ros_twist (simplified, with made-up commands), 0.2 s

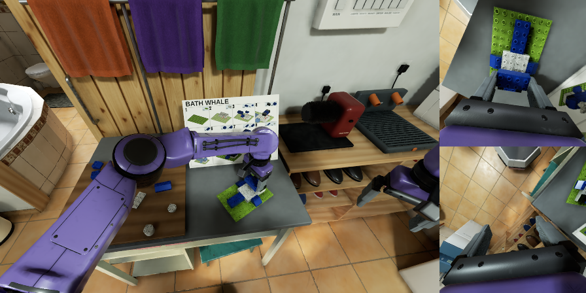R 351 -376 237, 0 0 -100, 50 86 0, 94. L 525 -93 79, 0 0 -100, 78 63 0, 62. Base. Camera 132 6 639, 71 5 -70, 7 -100 0

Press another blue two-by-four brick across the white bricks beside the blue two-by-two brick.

right_twist: {linear: {x: 0.000, y: 0.000, z: 0.000}, angular: {x: 0.00, y: 0.00, z: 0.00}}
right_gripper: {position: 0.094}
left_twist: {linear: {x: 0.001, y: 0.000, z: -0.014}, angular: {x: 0.00, y: 0.00, z: 0.00}}
left_gripper: {position: 0.052}
cmd_vel: {linear: {x: 0.000, y: 0.000}, angular: {z: 0.00}}
